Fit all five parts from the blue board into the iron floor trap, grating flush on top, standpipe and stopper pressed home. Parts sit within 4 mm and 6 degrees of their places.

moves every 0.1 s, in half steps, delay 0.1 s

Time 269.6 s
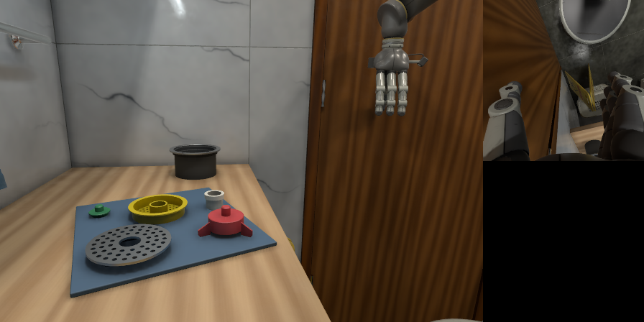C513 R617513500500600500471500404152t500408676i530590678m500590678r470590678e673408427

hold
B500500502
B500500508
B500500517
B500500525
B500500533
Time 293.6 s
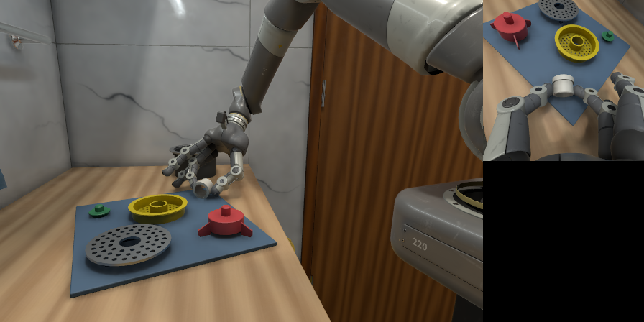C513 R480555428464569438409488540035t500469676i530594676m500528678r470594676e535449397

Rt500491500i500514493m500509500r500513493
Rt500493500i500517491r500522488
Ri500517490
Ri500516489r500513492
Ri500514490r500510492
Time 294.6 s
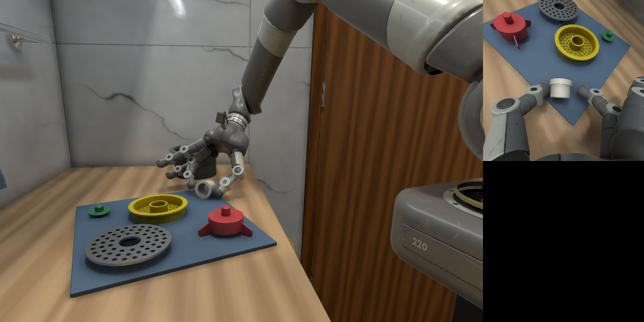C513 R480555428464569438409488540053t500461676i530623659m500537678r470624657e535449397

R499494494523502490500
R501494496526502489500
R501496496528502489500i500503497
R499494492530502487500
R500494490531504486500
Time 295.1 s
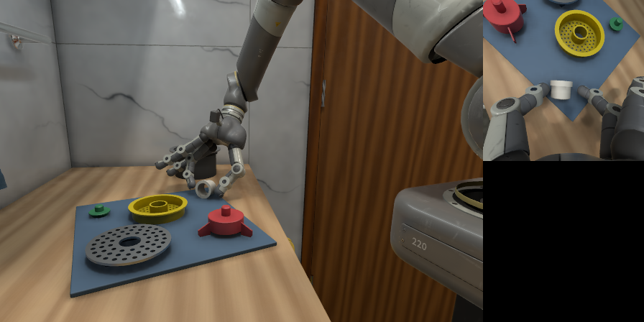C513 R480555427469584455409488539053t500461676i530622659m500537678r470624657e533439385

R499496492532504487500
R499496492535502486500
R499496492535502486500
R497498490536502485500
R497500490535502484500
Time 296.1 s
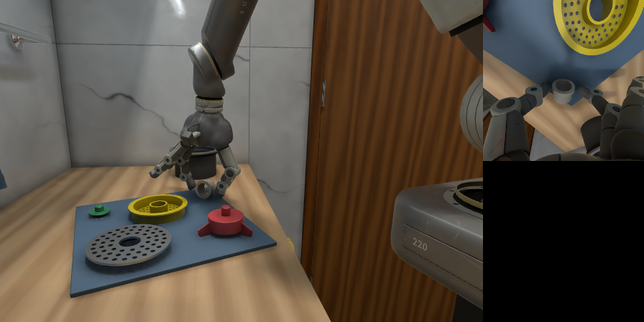C513 R480554424493598516408487537053t500461676i530622659m500537678r470625657e527424348

R496506492535504484500
R495504494534502485500
R498504493531502486500
R499504494530502487500
R498504496528502489500e451560409
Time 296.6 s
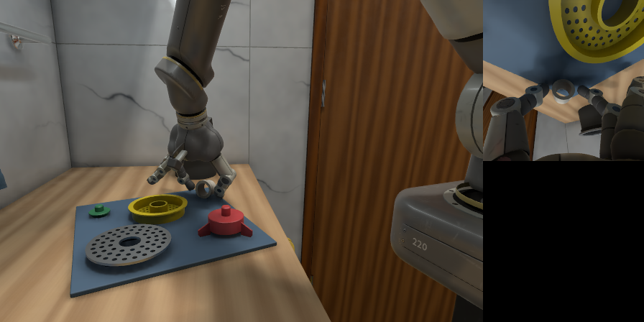C513 R479555423506589545408488537053t500461676i530622659m500537678r470625657e515431326

R498502496526502489500
R498502496520502490500
R498502499512502494500
R500502500505500496500
hold
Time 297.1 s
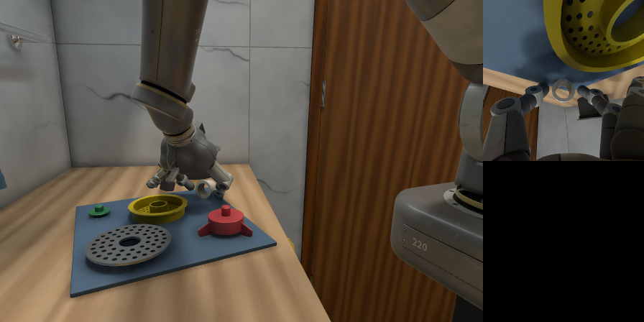C513 R479555422514578561407488536053t500461676i530622659m500537678r470625657e506444308

hold
hold
Rt500505500i500502498m500496500
hold
Rm500496500
Rt500505500i500503497m500496500
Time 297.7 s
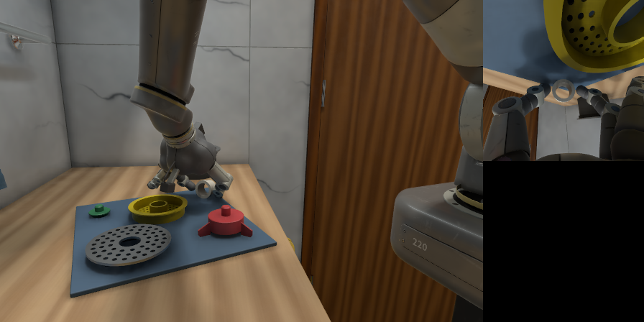C513 R479555422515577562407489536047t500464676i530621660m500534678r470625657e505445308

Rt500505500m500496500
Rm500496500
Rt500504500m500496500
Rt500501500m500497500
Rt500505499i500501499m500492498r500495504
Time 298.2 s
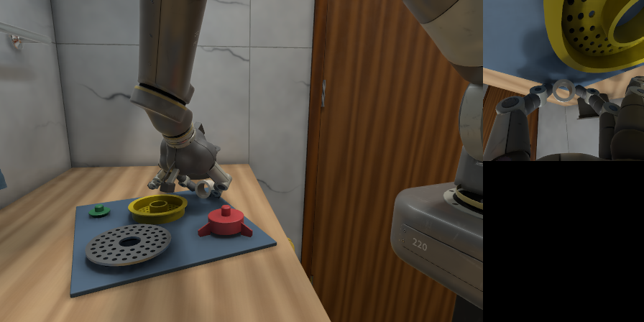C513 R479555422515577562407489536039t500469676i530621660m500531678r470625657e505445308

Rt500508498i500497503m500486496r500493506
Rt500509497i500493505m500486496r500493506
Rt500510497i500492506m500486496r500492506
Rt500510497i500492506m500486496r500492506
Ri500492505r500492506
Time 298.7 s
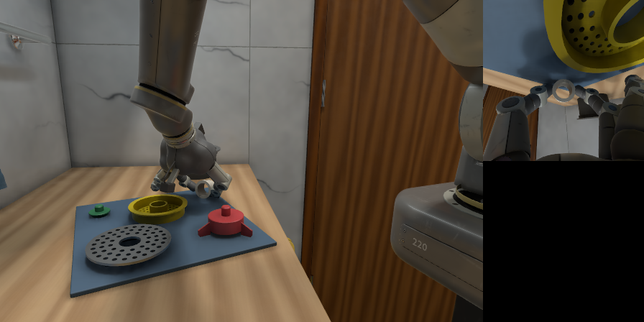C513 R479555422515577562407489536036t500470675i530613666m500529678r470615664e505445308

Ri500493504r500492505
R500498500499500502500i500496502r500492505
R502494501496498502500i500494503r500492505
R500492503490498503500i500493504r500492505
R502492504482496504500
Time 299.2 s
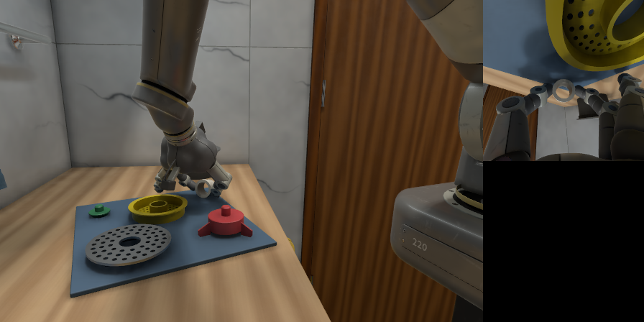C513 R479555422513579560407489535036t500470675i530603672m500529678r470604672e506443309

R502492504476494505500i500495502
R504492505472494507500
R502492504471494508500
R501490506468492509500i500497501
R501490506467492508500
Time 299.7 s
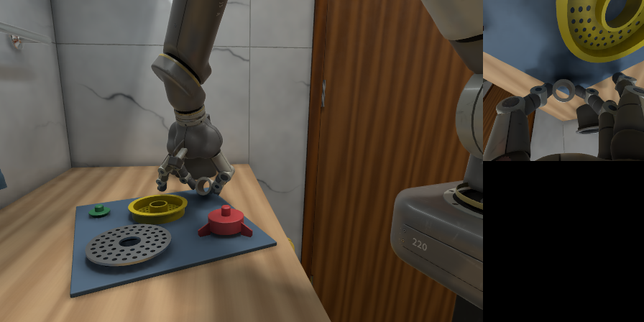C513 R479553423506591541406492532036t500470675i530597675m500529678r470599675e516430327

R502490507466492509500
R501490506464490511500
R502492507463490510500
R502492507463492510500
R501494506462492511500
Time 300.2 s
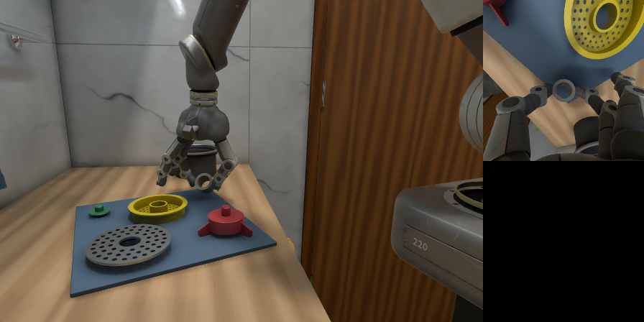C513 R480551424496599510404494526036t500470675i530594676m500529678r470599675e527424349

R501496506462492511500
R502500507463492510500
R501504506463492510500
R502508504464492508500
R502510504466492509500
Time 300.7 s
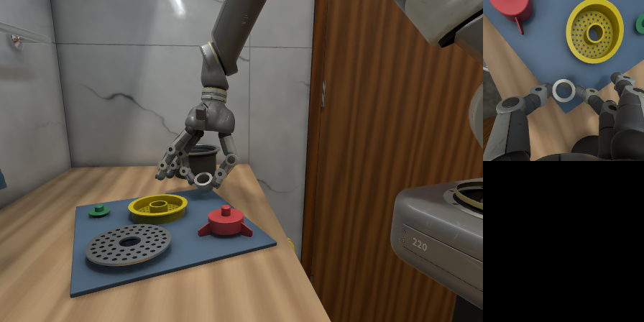C513 R480550424487596475402492521036t500470675i530594676m500529678r470599675e529430367

R502510504466492509500
R502510504468492509500
R500510503472494507500
R499510502474494505500
R500510503476494505500
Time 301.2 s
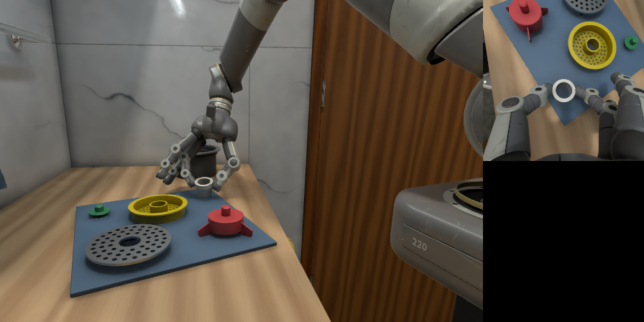C513 R480552425484584448402491516036t500470675i530594676m500529678r470599675e529441384

R502510501484496505500
R501506498
R501504498
R500502500
hold
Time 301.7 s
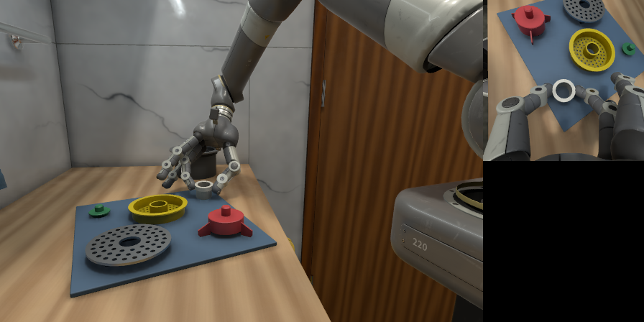C513 R480554425483578440402489514036t500470675i530594676m500529678r470599675e529448391

hold
hold
Rt500505499m500493498
Rt500501500m500499500
Rt500498500m500501500
